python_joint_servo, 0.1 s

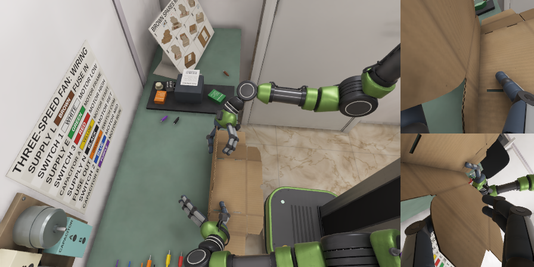R joints 8 4 83 51 -56 -141, 564 -79 973, 12 96 -26, -80 25 55, 52, tips 0 -35 146, 12 34 146, -12 34 146. L joints 8 27 42 43 -101 -45, 590 94 904, 31 -87 -39, -88 -10 -47, 126, tips 0 61 144, 12 -90 139, -12 -90 139. Torso joints 756. Base. Camera 559 306 1706, 9 -52 -85, -99 -12 -4
right.servo_j([0.131, 0.075, 1.440, 0.888, -0.983, -2.458])
right.gripper.move(0.052)
right.move_thumb(0.000, -0.035, 0.146)
right.move_index(0.012, 0.034, 0.146)
right.move_middle(-0.012, 0.034, 0.146)
left.servo_j([0.148, 0.474, 0.729, 0.754, -1.760, -0.777])
left.gripper.move(0.126)
left.move_thumb(0.000, 0.061, 0.144)
left.move_index(0.012, -0.090, 0.139)
left.move_middle(-0.012, -0.090, 0.139)
torso.move(0.756)
base.move(0.000, 0.000, 0.000)

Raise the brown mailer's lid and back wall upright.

right.servo_j([0.130, 0.078, 1.437, 0.885, -0.983, -2.455])
right.gripper.move(0.051)
right.move_thumb(0.000, -0.033, 0.145)
right.move_index(0.012, 0.034, 0.147)
right.move_middle(-0.012, 0.034, 0.147)
left.servo_j([0.145, 0.452, 0.751, 0.723, -1.697, -0.813])
left.move_thumb(0.000, 0.075, 0.139)
left.move_index(0.012, -0.089, 0.138)
left.move_middle(-0.012, -0.089, 0.138)
torso.move(0.755)
